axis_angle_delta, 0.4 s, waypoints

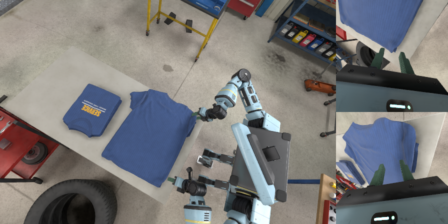R 442 -210 963, 47 -1 -88, -88 1 -47, 41. L 445 254 964, 49 -1 -87, -87 -1 -49, 41. Base. Camera 627 327 2043, 1 -41 -91, -92 -37 15

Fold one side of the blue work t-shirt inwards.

right position: 0.0 0.0 0.0
left position: 0.0 0.0 0.0
base: 1.2 4.4 -2.9
